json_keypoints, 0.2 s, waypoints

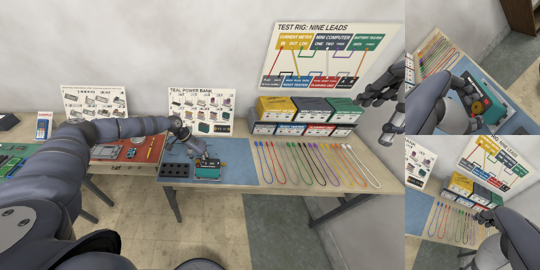R 444 -192 560, 0 0 -100, 100 0 0, 96, tips 15 -12 123, 21 106 124, 4 106 125, -13 107 122, -28 104 102. L 526 199 124, 0 1 -100, -8 100 1, 25, tips 15 -26 124, 24 -66 125, 7 -66 125, -10 -43 56, -22 -42 51. Base. Camera 126 29 739, 66 24 -71, 34 -94 0
{"right": {"points": [444.0, -191.8, 679.9, 386.0, -191.8, 559.9, 502.0, -191.8, 559.9], "thumb": [14.9, -12.0, 123.1], "index": [21.1, 105.7, 124.2], "middle": [3.9, 106.2, 125.3], "ring": [-12.6, 106.7, 121.6], "little": [-28.2, 104.4, 102.2]}, "left": {"points": [526.1, 198.7, 243.9, 524.2, 222.0, 124.0, 527.7, 176.8, 123.8], "thumb": [14.9, -25.8, 124.3], "index": [24.4, -66.1, 125.5], "middle": [6.7, -66.1, 125.1], "ring": [-9.8, -42.6, 56.3], "little": [-22.1, -41.8, 50.9]}, "base": [0.0, 0.0, 0.000]}

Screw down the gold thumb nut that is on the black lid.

{"right": {"points": [444.1, -192.6, 679.5, 386.1, -192.6, 559.5, 502.1, -192.6, 559.5]}, "left": {"points": [525.3, 198.5, 243.7, 515.6, 220.0, 123.8, 534.2, 178.1, 123.5], "thumb": [14.9, -25.4, 124.3], "index": [24.6, -66.3, 125.5], "middle": [6.7, -66.4, 125.1], "ring": [-9.8, -40.6, 62.3], "little": [-22.1, -40.8, 53.9]}}
